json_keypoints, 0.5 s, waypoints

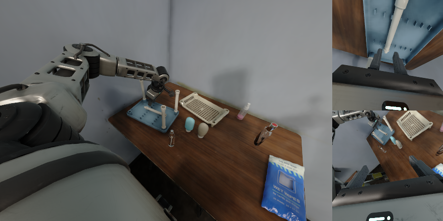R 390 -125 352, 10 77 -62, 86 -38 -34, 110. L 457 450 81, -5 36 -93, -99 -17 -1, 30. Base. Head 39 43. Camera 104 52 506, 57 46 -69, 63 -78 0
{"right": {"points": [378.4, -218.4, 427.4, 334.5, -100.6, 374.3, 446.3, -150.3, 330.6]}, "left": {"points": [463.4, 406.0, 192.6, 432.7, 445.4, 80.7, 481.6, 453.7, 81.2]}, "base": [0.0, 0.0, 0.000], "head": [0.680, 0.755]}

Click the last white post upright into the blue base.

{"left": {"points": [464.7, 392.3, 127.6, 433.7, 432.3, 16.0, 482.6, 440.2, 16.3]}}
